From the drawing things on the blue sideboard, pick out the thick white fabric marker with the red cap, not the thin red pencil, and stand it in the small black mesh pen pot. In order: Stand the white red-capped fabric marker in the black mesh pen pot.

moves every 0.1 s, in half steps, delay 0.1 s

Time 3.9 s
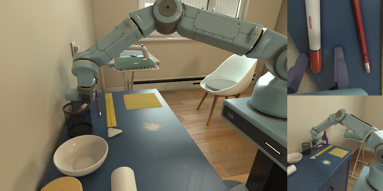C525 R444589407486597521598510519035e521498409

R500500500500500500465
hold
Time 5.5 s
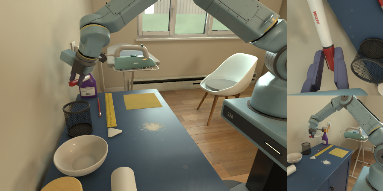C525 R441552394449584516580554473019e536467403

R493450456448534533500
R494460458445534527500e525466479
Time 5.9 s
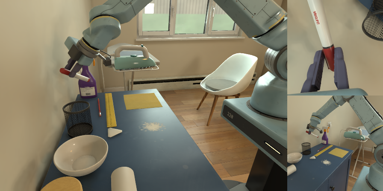C525 R440543385433574499556551435019e541459398

R496478466447526517500e512478437
R496480462443526515500e508482427
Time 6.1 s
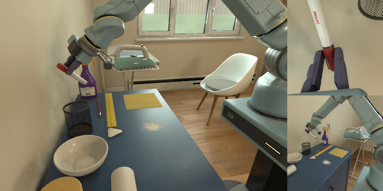C525 R440540381428569492546540421019e543457392

R496478458443524517500e507488440
R496480458447518517500e502496466
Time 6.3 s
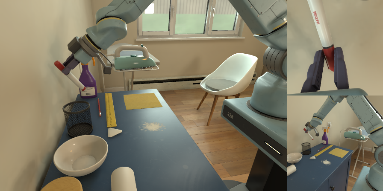C525 R440538377422561485536524410019e543456385

R496486460453510515500e497504488
R498494464463504510500
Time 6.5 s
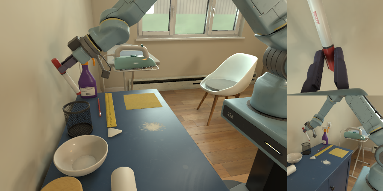C525 R439536372418553478531509406019e543456384

R501502474476500507500
R499502486
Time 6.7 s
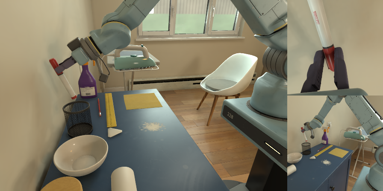C525 R439536369416548473531501405019e543457384

hold
R500498498500500500500
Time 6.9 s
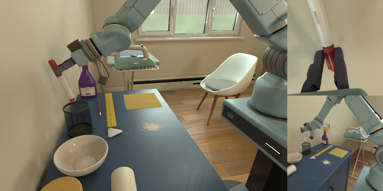C525 R439536369416547473531501405019e542457384

R500500500
R500504500
R504520502
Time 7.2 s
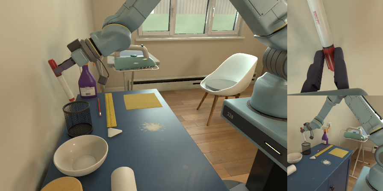C525 R439536369416547473531500405019e542457384

R508540502
R510564501498500500500
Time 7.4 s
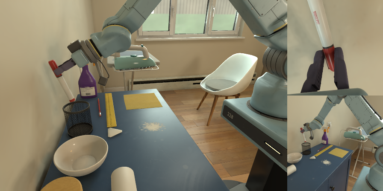C525 R439539369416547473531500405019e541458383

R510582503
R512588505
